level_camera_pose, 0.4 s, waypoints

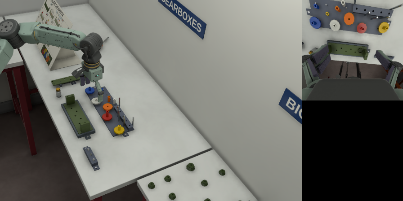R -165 966 1125, 0 100 0, 59 0 -81, 120. Base. Camera 1921, 6 66 75, 100 -9 0
R459742531500600500559500419120 B500500500

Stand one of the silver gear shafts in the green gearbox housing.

R465740535500600500557500418077
